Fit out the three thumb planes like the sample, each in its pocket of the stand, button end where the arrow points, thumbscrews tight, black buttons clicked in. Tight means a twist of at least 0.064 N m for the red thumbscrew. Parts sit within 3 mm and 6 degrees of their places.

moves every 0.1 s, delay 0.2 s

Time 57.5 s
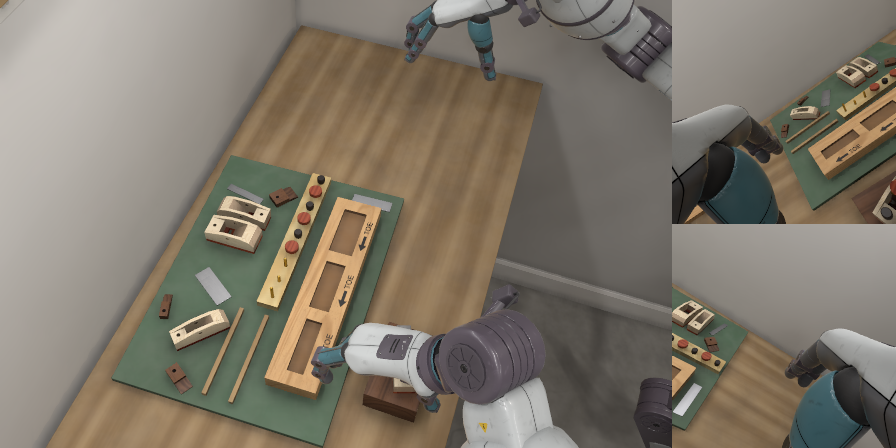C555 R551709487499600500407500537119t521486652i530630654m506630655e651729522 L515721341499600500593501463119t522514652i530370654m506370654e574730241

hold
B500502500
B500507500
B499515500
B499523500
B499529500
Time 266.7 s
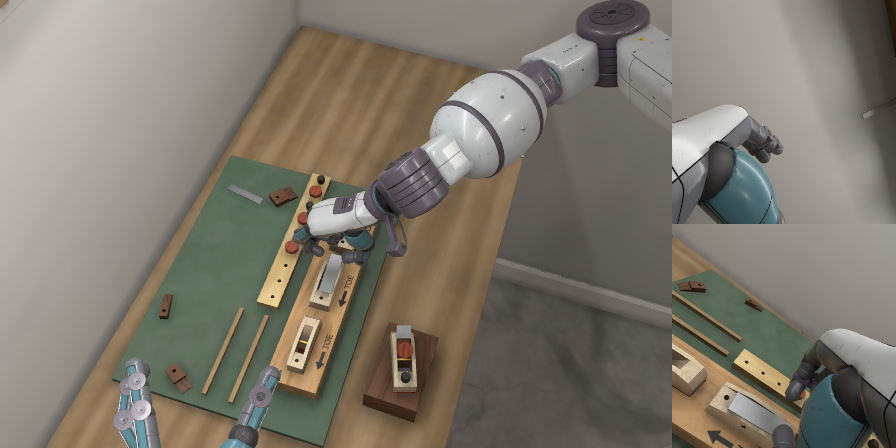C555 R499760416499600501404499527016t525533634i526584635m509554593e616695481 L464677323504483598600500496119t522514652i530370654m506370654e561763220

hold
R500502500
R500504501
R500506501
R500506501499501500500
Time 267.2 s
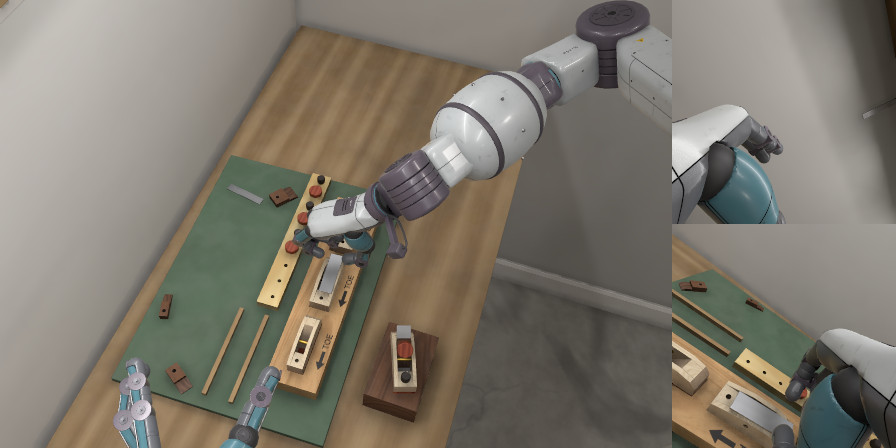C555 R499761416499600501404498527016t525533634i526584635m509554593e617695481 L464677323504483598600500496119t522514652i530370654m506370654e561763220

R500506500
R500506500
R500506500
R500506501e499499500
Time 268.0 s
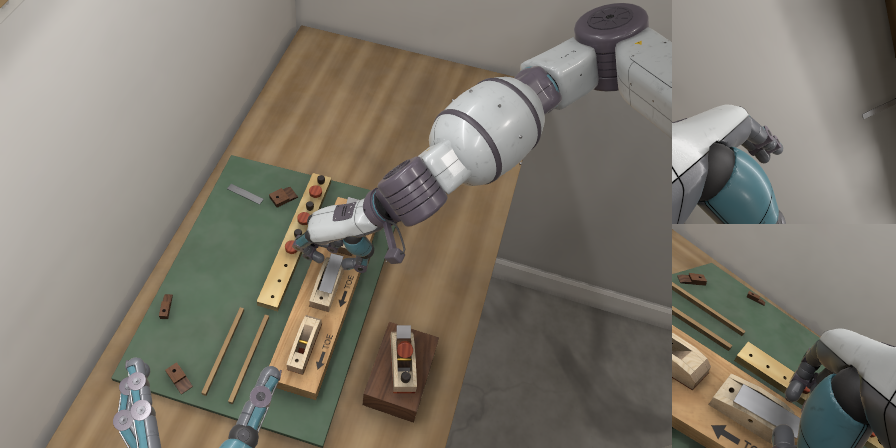C555 R499765417499600500404499527016t525533634i526584635m509554593e617696480 L464677323504483598600500496119t522514652i530370654m506370654e561763220

R500502500
hold
hold
hold
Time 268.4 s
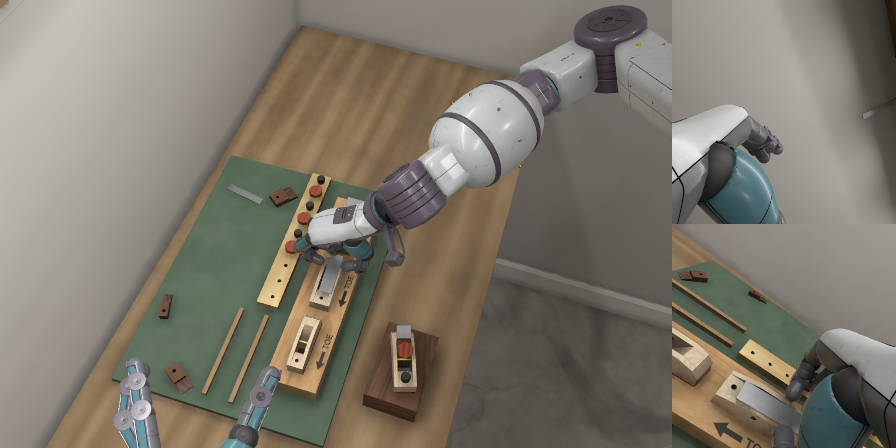C555 R499766417499600500404499527015t524534634i526585635m509554593e617697480 L464677323504483598600500496119t522514652i530370654m506370654e561763220

Rt500504500
Rt500505500
hold
Rt500501499i500497499m500500499
Rt500503498i501494498m500500497
Rt500506497i501491497m500499496
R500502500t501507497m500499496
Rt501508497m500500496
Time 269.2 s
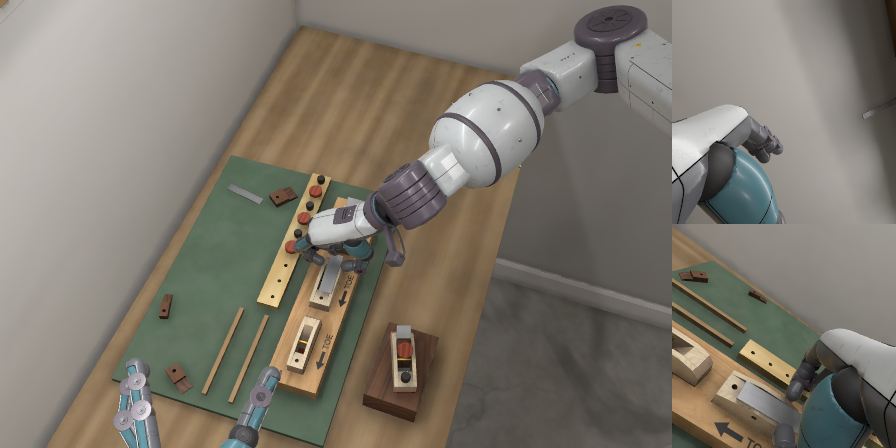C555 R499766417499600500404499527014t524534633i525584635m509554590e617697480 L464677323504483598600500496119t522514652i530370654m506370654e561763220

Ri502491497m500500496
Rm500500496
Rm500500496
R500501500
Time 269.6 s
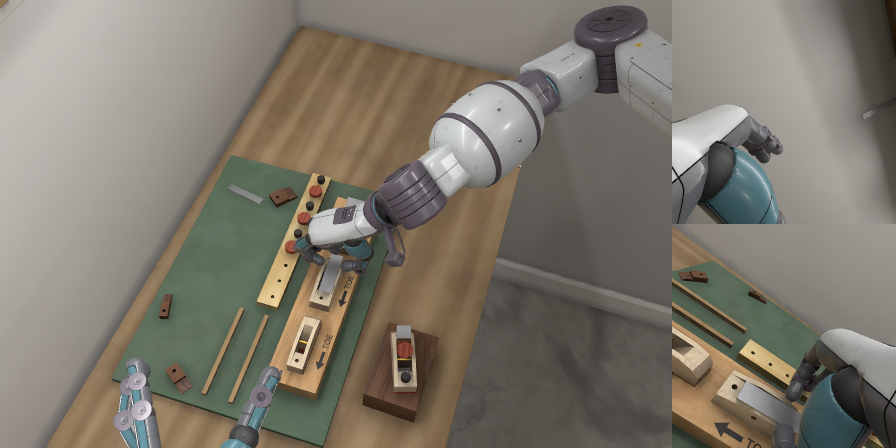C555 R499767417498600500404499527014t524534633i526584635m509553586e617697480 L464677323504483598600500496119t522514652i530370654m506370654e561763220

Rm500500496
hold
hold
R500500500m500501498
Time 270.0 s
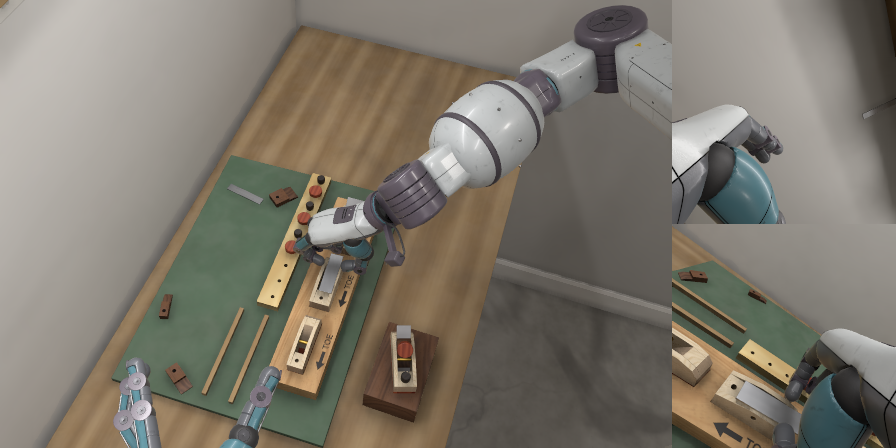C555 R499766417499600500404499527014t525535633i526584636m509554581e617697480 L464677323504483598600500496119t522514652i530370654m506370654e561763220

R500498500
R500495499502500499500
R501492498505500498500t500505499i500495498m500502499
R500489497510500497500i500496499
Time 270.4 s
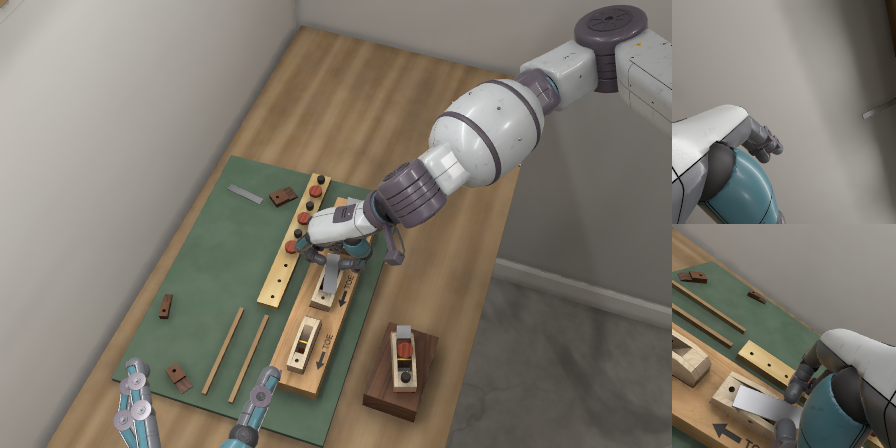C555 R499765417500600501404499527004t525541631i527576633m509555579e616697480 L464677323504483598600500496119t522514652i530370654m506370654e561763220

R499488497514501496500t500503500
R498487496516501496500t500503499i500497500
R498491497512500497500t499496502i499504503m500499503
Rt499498502i499501503m500498514
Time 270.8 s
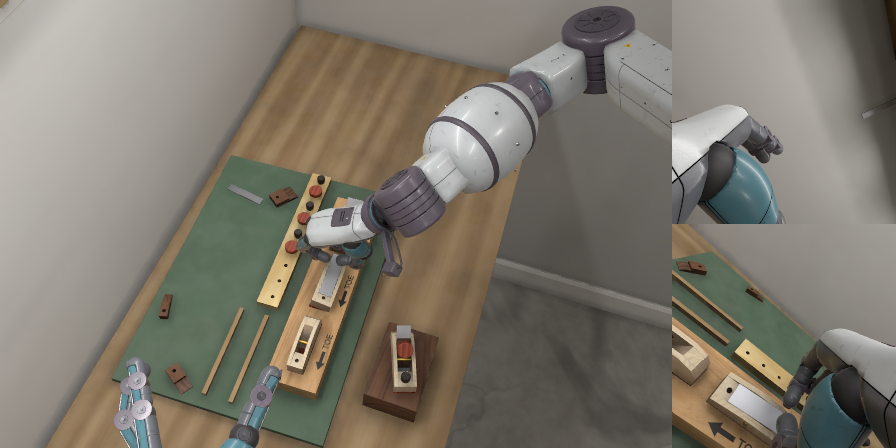C555 R500761416504598517404499528000t525545631i527573632m509556579e608697478 L464677323504483598600500496119t522514652i530370654m506370654e561763220

Rt499501503i500498503
Rt499504501
Rt500505501i501495500
Rt500496500i499504499
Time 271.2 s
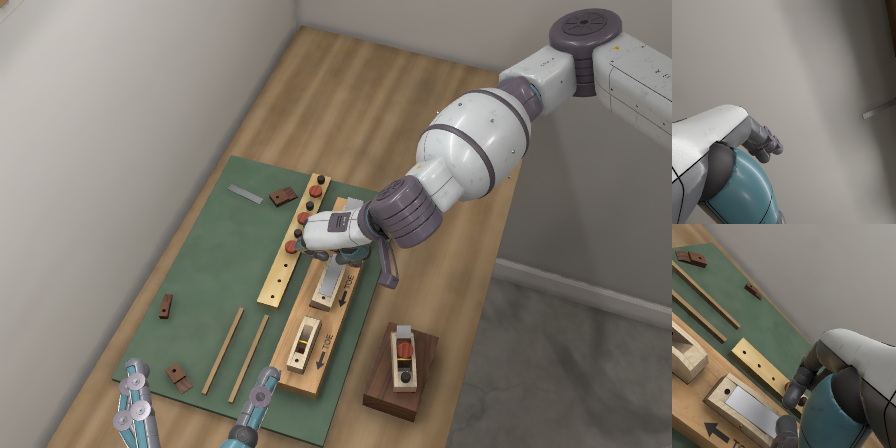C555 R499760416505597522404498528000t524545633i527572636m509554592e606697478 L464677323504483598600500496119t522514652i530370654m506370654e561763220

Rt500491500i499508499
Rt500487501i498512500
Rt500487501i498511500
Rt500490500i499510500
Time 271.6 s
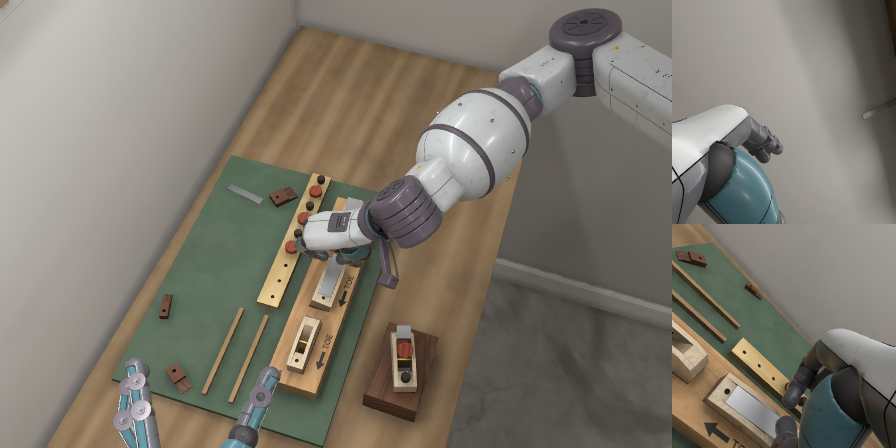C555 R499760416505597522404499528011t524536634i526581635m509554592e605697477 L464677323504483598600500496119t522514652i530370654m506370654e561763220

Ri499506500
hold
hold
hold
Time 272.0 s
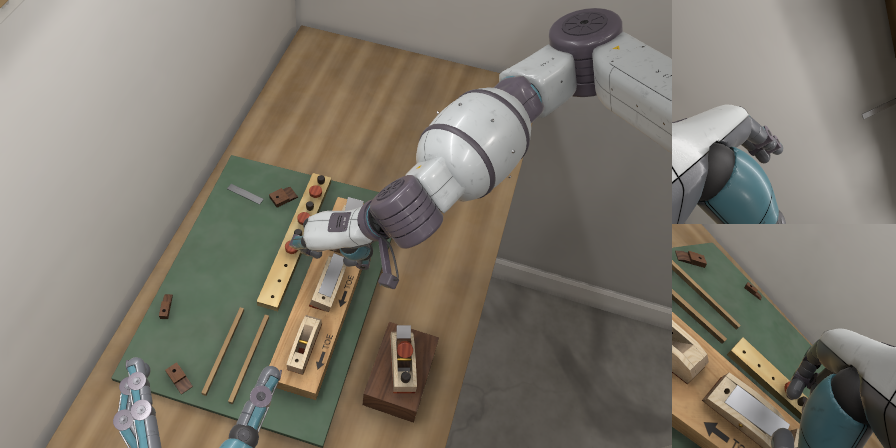C555 R499760416505597522404499528022t524529633i525588635m509554592e605697477 L464677323504483598600500496119t522514652i530370654m506370654e561763220

hold
R500497500
R500495500
R500494500
R500495500
R500496500
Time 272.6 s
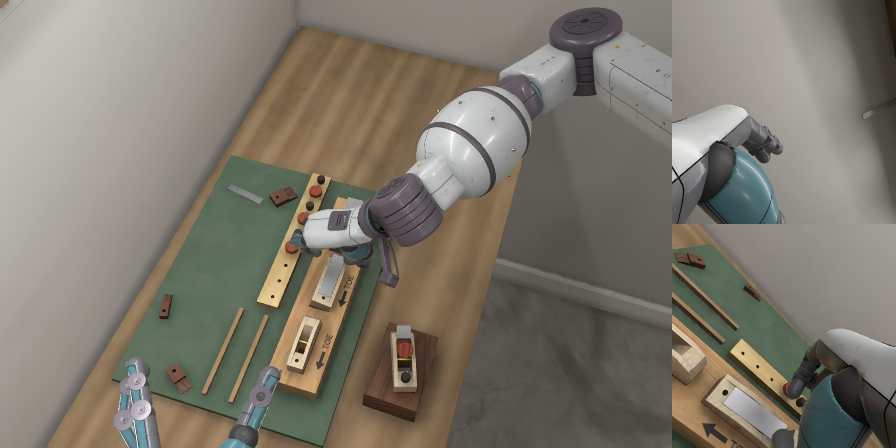C555 R499758416505597522404499528022t524529633i525588635m509554592e605696478 L464677323504483598600500496119t522514652i530370654m506370654e561763220

hold
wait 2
Rt500499501i500501502m500500501
Rt501493510i499510512m499501514
Rt501481519i501525519m498513539
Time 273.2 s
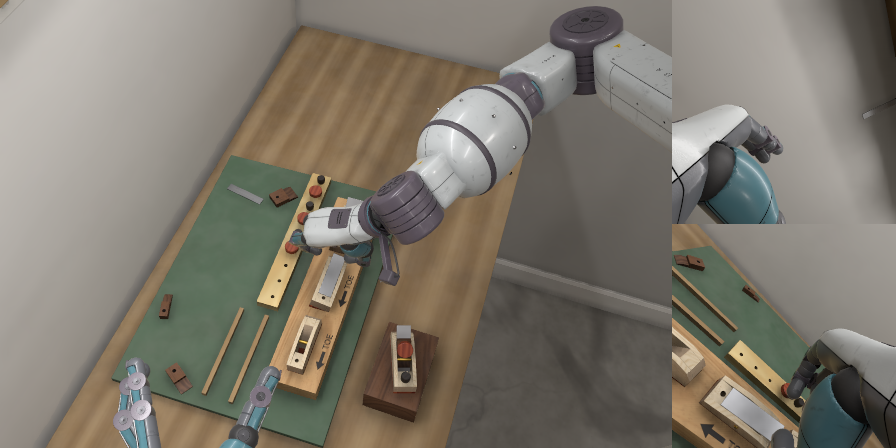C555 R499757416505597522404499528023t524528633i525589636m509554593e605696478 L464677323504483598600500496119t522514652i530370654m506370654e561763220

Rt499468518i503533516m497548557
Rt500467509i505527506m498572546
Rt498477501i505513500m499563522
Rt498490498i503506498m500530504
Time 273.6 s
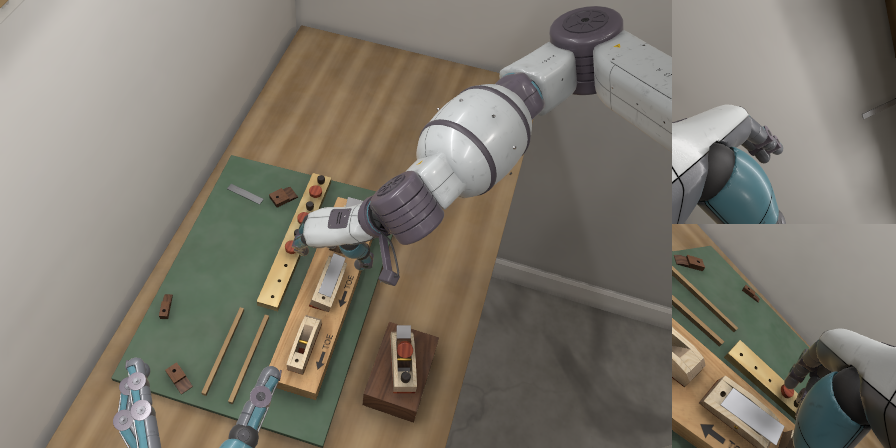C555 R499757416505597522404499528092t524498654i527624655m506595651e605696478 L464677323504483598600500496119t522514652i530370654m506370654e561763220

Rt498495498m500511499
Rt499498499
hold
R500500499499500501500t499508502i500500499m500496500
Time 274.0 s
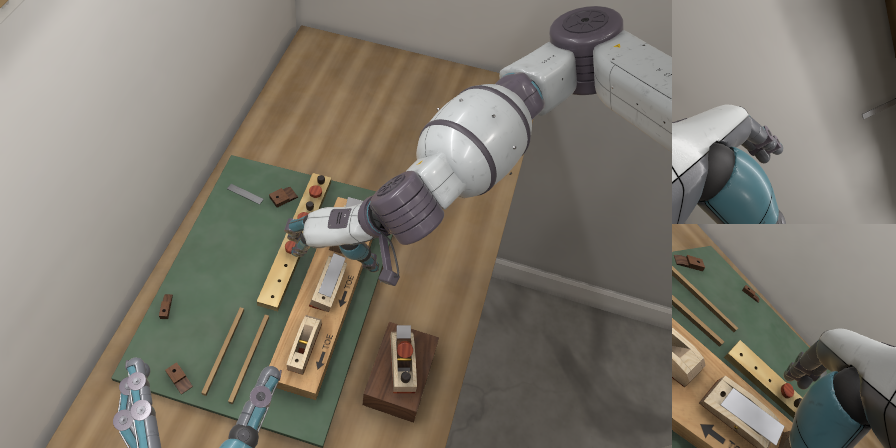C555 R499757416505597522404499528119t522487652i530625655m506629655e605696478 L464677323504483598600500496119t522514652i530370654m506370654e561763220

R501500498498500503500t499512502i500496500m500492500
R502500495497500506500t500515501i500494499m500489500
R502500491495501509500t500512500i500496498m500489500
R503500489493501512500t500510500m500489500
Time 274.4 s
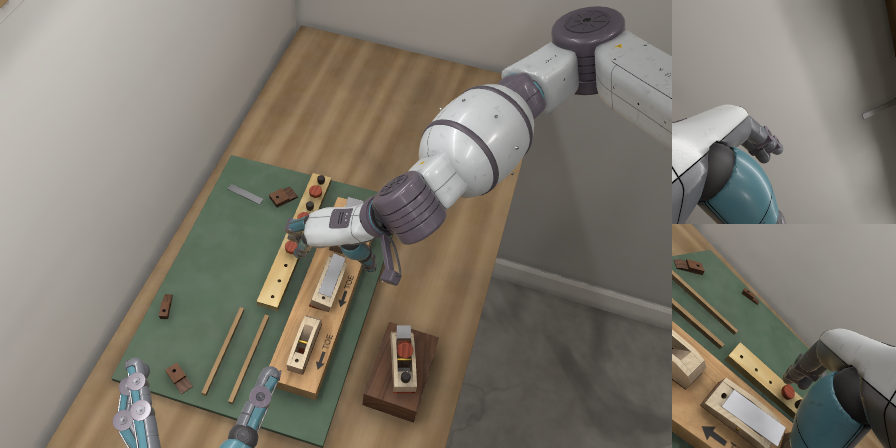C555 R499757415501598520404495528103t521498654i529619657m506622654e608696478 L464677323504483598600500496119t522514652i530370654m506370654e561763220

R503501489492501513500t500509500i500496499m500489500
R503502490493500512500t500510500i500493500m500489500
R502503492495500509500t500511500i500490500m500489500
R501502495497500505500t500509500i500489500m500489500
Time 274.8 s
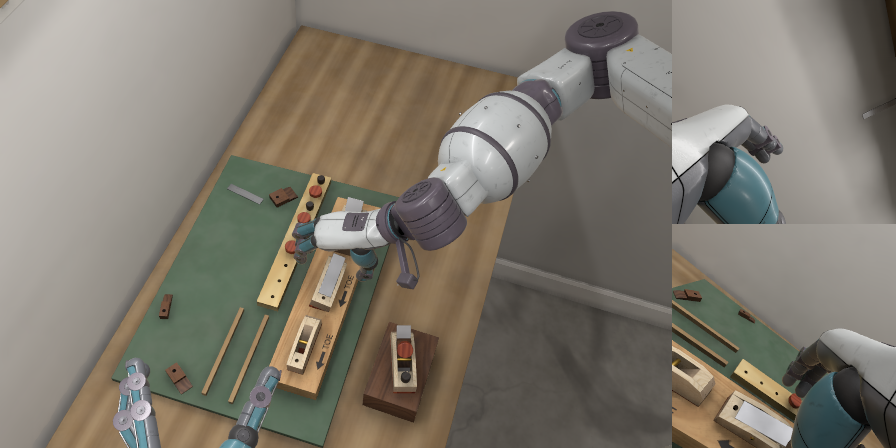C555 R500757410485598510406482530081t522510653i529613655m506608654e615700479 L464677323504483598600500496119t522514652i530370654m506370654e561763220

R500501497498500502500t500502500i500489500m500495500
R500500499t500501500i500495500m500496500
Rt500501500i500495500
Rt500501500i500499500
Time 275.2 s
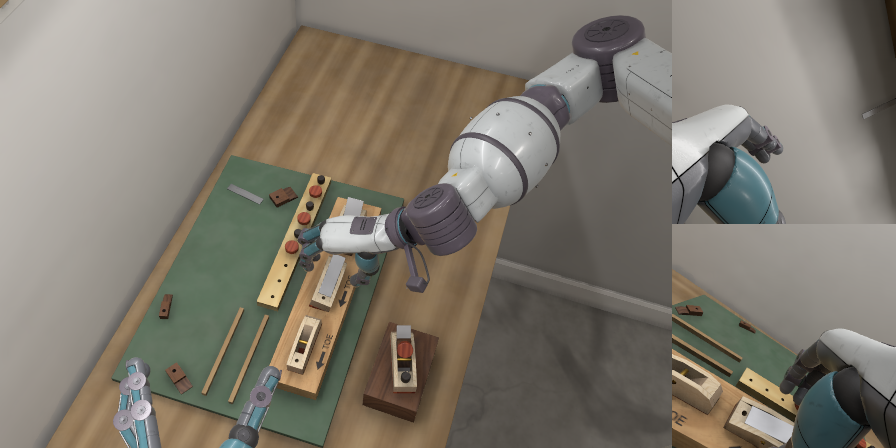C555 R500758409480598507407479530063t522517653i529600655m506599654e618701479 L464677323504483598600500496119t522514652i530370654m506370654e561763220

Rt500499500
Rt499500500i500499500
Rt500506500i500496500m500498500
Rt500501500i500499500m500499500
Rt500502500i500498500
Rt500498500i501501500m500501500
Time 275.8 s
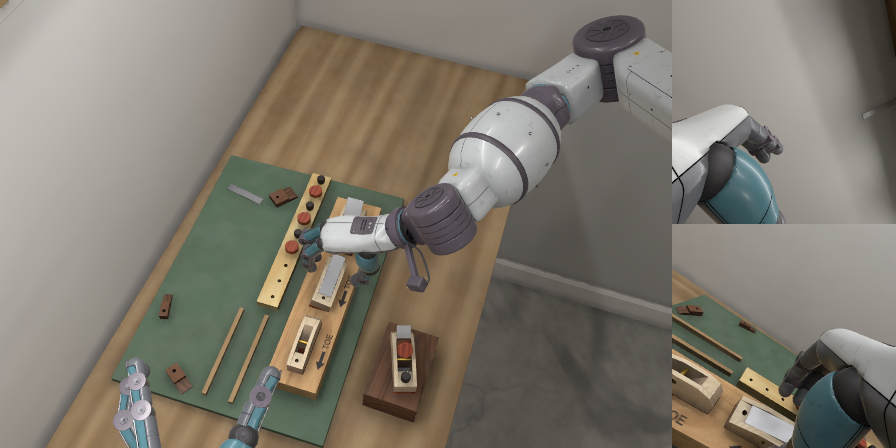C555 R500758409480598507407479530056t521520653i529597655m506596654e618701479 L464677323504483598600500496119t522514652i530370654m506370654e561763220

Rt500499500
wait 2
R498505501
R497510502500500499500e497500499
R497513502499500498500
R496511501499500498500
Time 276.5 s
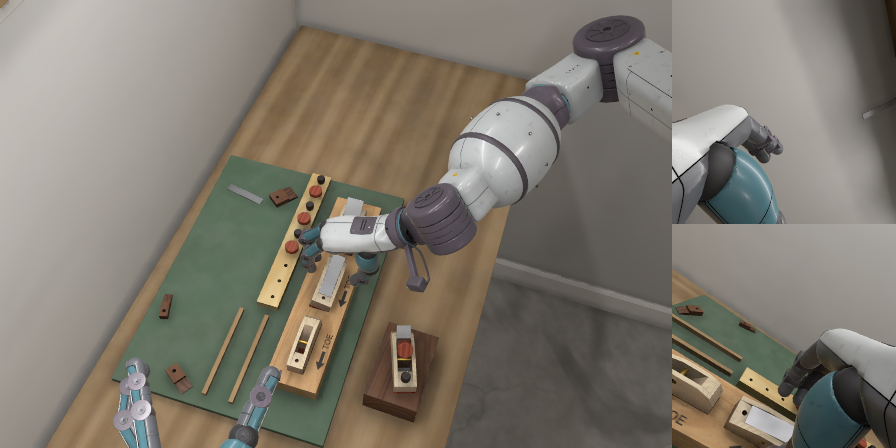C555 R499759409480598507407479531059t521519653i530598655m506597654e617701479 L464677323504483598600500496119t522514652i530370654m506370654e561763220

R497513501
R497512501
R499508501
hold
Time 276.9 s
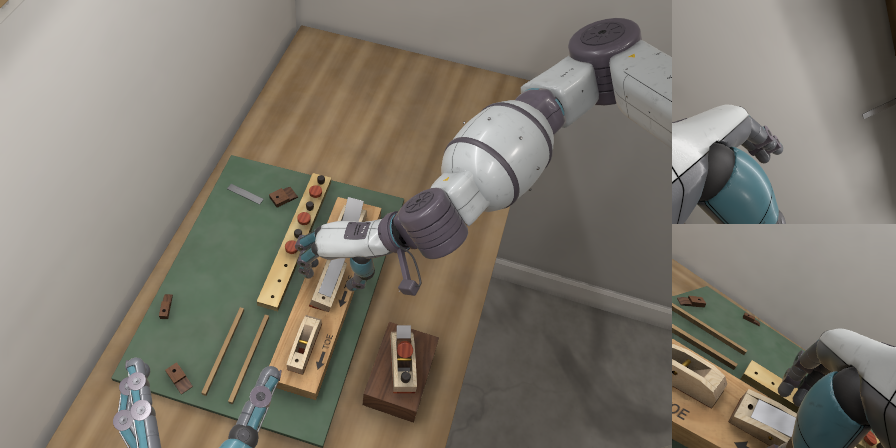C555 R498764409483598506407482531059t521519653i530598655m506597654e616703478 L464677323504483598600500496119t522514652i530370654m506370654e561763220

hold
R500500500t500502500i500498500m500498500
Rt500505500i500495500m500495500
hold
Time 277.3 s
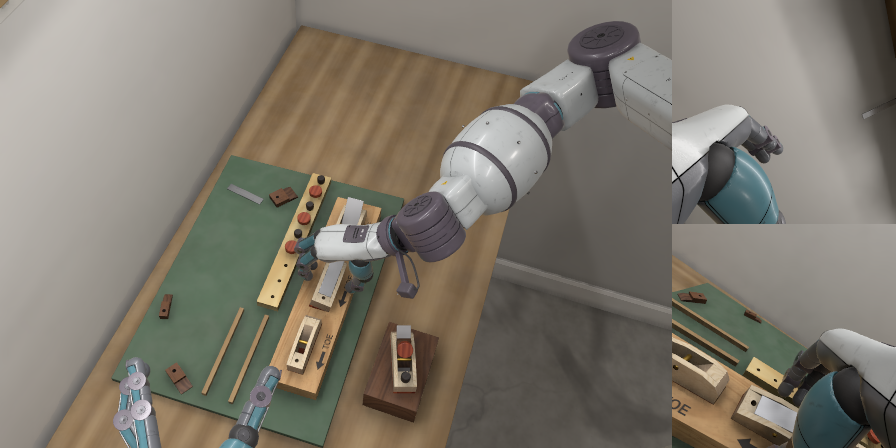C555 R498766410483598506407482531058t521519653i530597655m506597654e616703478 L464677323504483598600500496119t522514652i530370654m506370654e561763220

Rt500505500i500495500m500495500
Rt500504500i500495500m500495500
Rt500504500i500495500m500495500
Rt500504500i500495500m500495500
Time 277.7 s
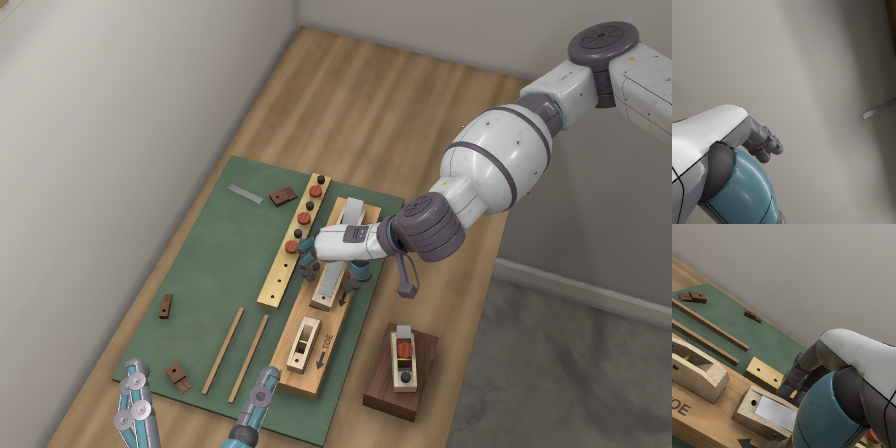C555 R498766410483598506407482531046t521525653i530591655m506591654e616703478 L464677323504483598600500496119t522514652i530370654m506370654e561763220

Rt500505500i500495500m500495500
Rt500505500i500495500m500495500
Rt500505500i500495500m500495500
Rt500501500i500495500m500499500
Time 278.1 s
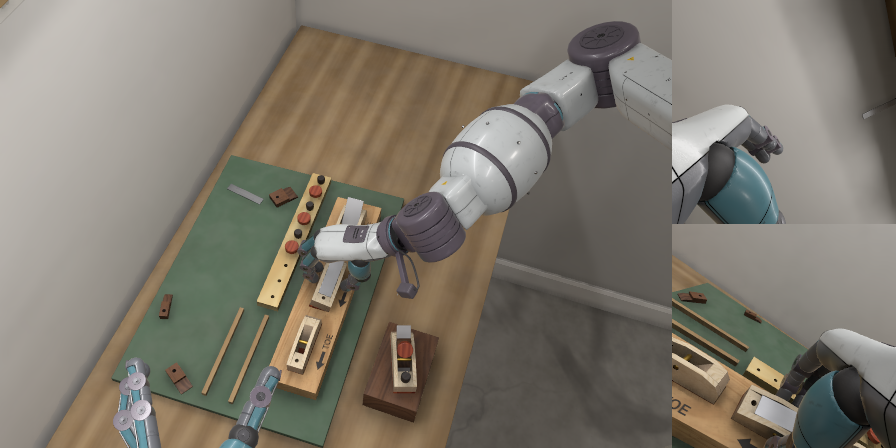C555 R498766410483598506407482531035t522529654i530585655m506585655e616703478 L464677323504483598600500496119t522514652i530370654m506370654e561763220

Rt500503499i500498499m500499499
Rt500507498i500497499m500498499
Rt501511498i499495499m500497499
Ri499495499
Ri500494499m500496499
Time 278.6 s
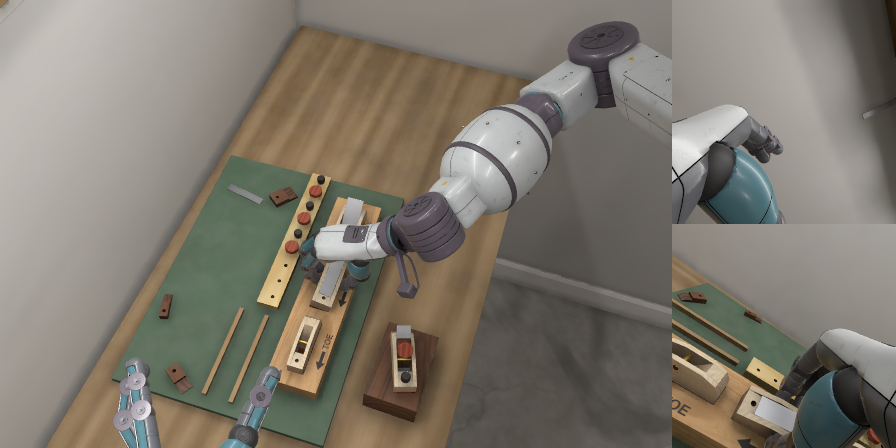C555 R498766410483598506407482531033t522531653i530583655m506584654e616703478 L464677323504483598600500496119t522514652i530370654m506370654e561763220

hold
Rt500509498
hold
hold
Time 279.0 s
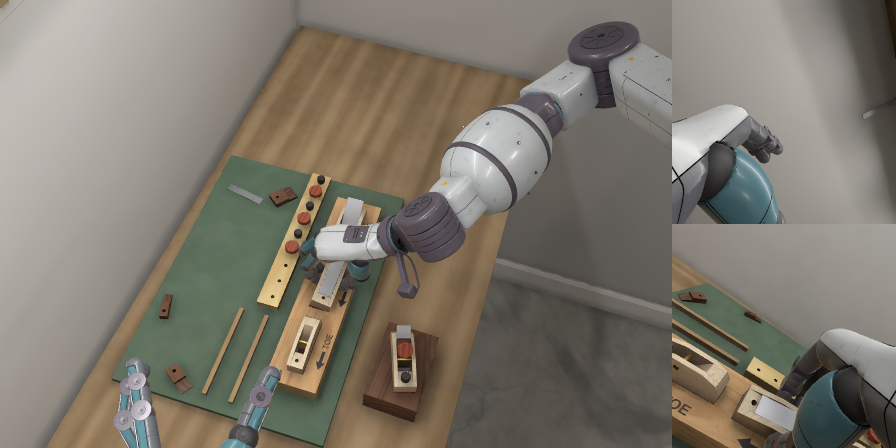C555 R498766410483598506407481531032t522531653i530583655m506584654e616703478 L464677323504483598600500496119t522514652i530370654m506370654e561763220

hold
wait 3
R501500500
R501500500499500499500
R500500500499500497500
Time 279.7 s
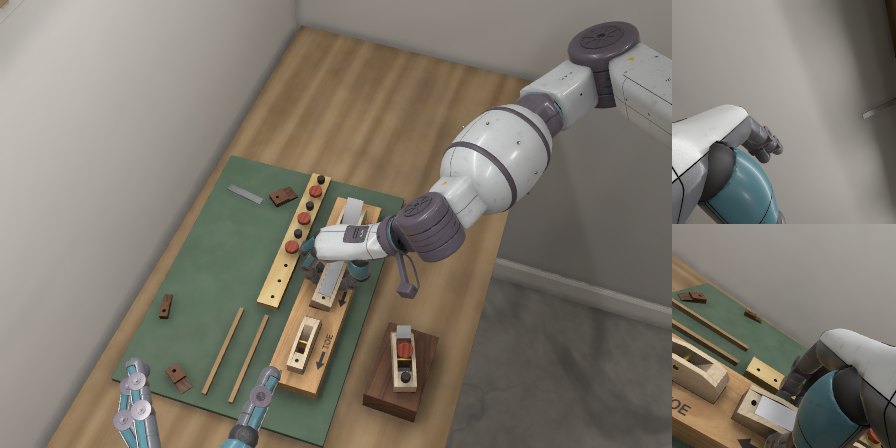C555 R498766410483598506407481531032t522531653i530583655m506584655e616703478 L464677323504483598600500496119t522514652i530370654m506370654e561763220

R499501500499500495500
R498501500498500494500
R498501501498500494500
R497501501498500494500
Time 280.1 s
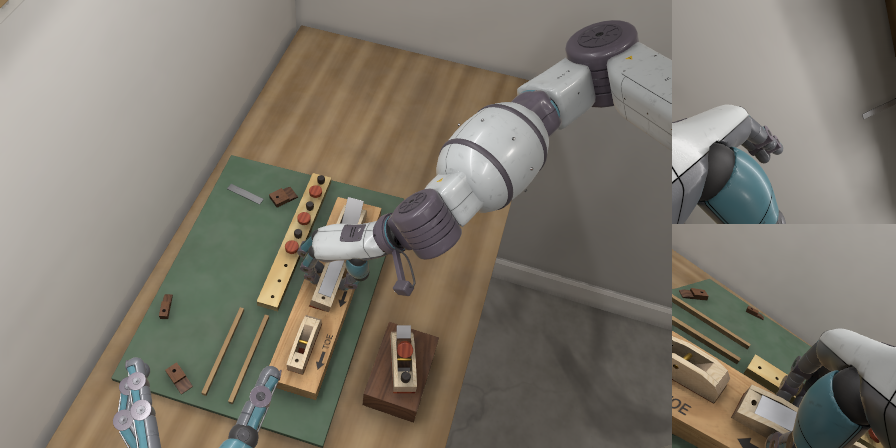C555 R498766410488599504406487531032t521532653i530583655m506584655e614702478 L464677323504483598600500496119t522514652i530370654m506370654e561763220

R497501501498500494500
R497501501498500494500
R497501501498500495500
R498501501499500497500
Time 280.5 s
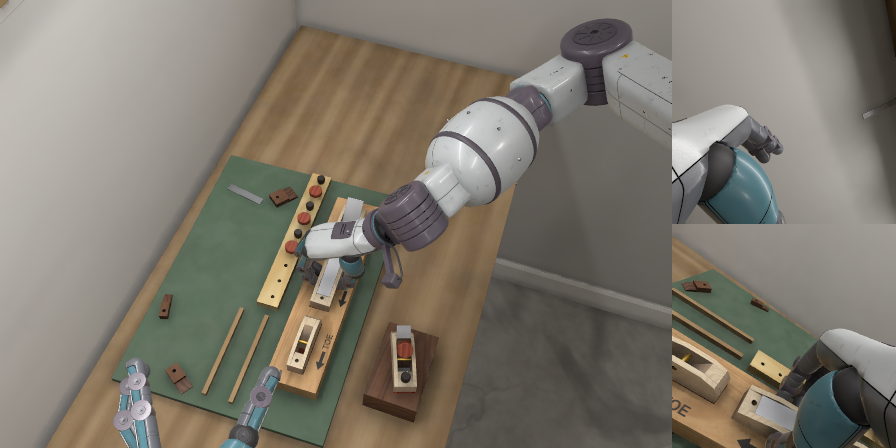C555 R497766410498600501405497531032t521532653i530583655m506584655e611701477 L464677323504483598600500496119t522514652i530370654m506370654e562763220

hold
hold
Rt500504499i500497499m500498499
Rt499500500i500499500m500499500
Rt500499500i500501500m500501500
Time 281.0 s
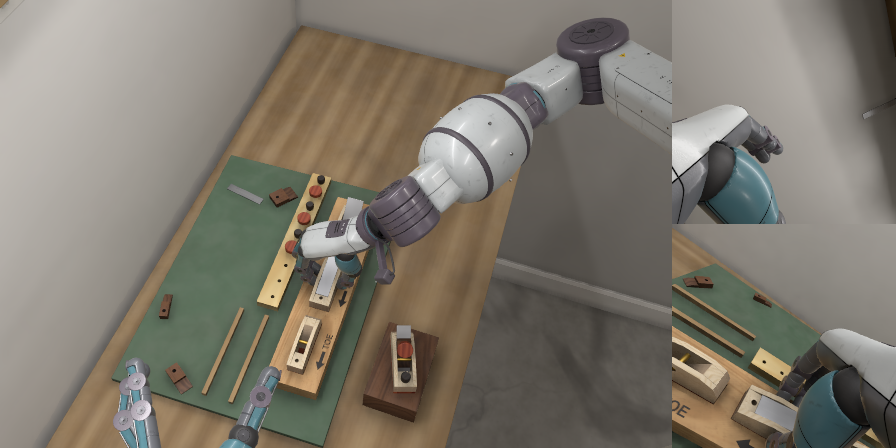C555 R497767410499600501405499531032t521531653i530583655m506584655e610701477 L464677323504483598600500496119t522514652i530370654m506370654e561763220

Ri500501500m500501500
Rt500499500i500501500m500502500
Ri500501500
Rt500495500i500506500m500505500
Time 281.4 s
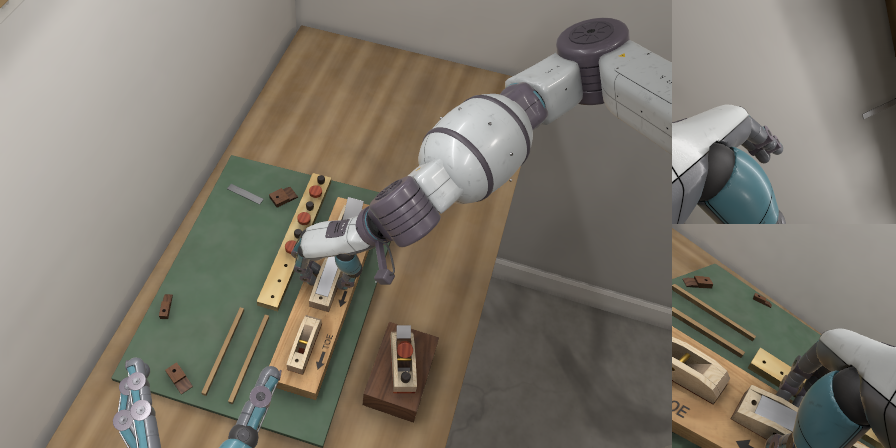C555 R497767410499600501405499531036t521530653i530585655m506586655e610701477 L464677323504483598600500496119t522514652i530370654m506370654e561763220

Rt500492500i500509500m500507500
Rm500507500
hold
hold
hold
